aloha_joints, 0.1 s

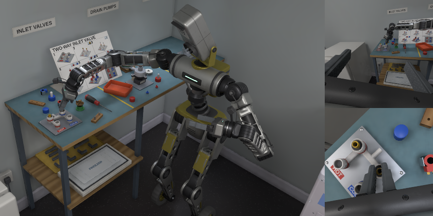R joints 57 67 -54 81 -120 73 42, 535 -506 61, 39 -22 -90, -50 -86 -1, 13. L joints 17 48 19 115 -55 75 -59, 388 229 304, 28 -96 -7, -91 -25 -34, 110. Torso joints 424. Base. Camera 1414 821 1154, -66 -50 -57, -65 76 8
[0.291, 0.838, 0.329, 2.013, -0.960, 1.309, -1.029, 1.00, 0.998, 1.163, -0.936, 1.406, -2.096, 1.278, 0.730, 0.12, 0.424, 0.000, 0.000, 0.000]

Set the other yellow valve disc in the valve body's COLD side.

[0.291, 0.838, 0.329, 2.013, -0.960, 1.309, -1.028, 1.00, 1.005, 1.155, -0.938, 1.396, -2.093, 1.291, 0.722, 0.22, 0.423, 0.000, 0.000, 0.000]
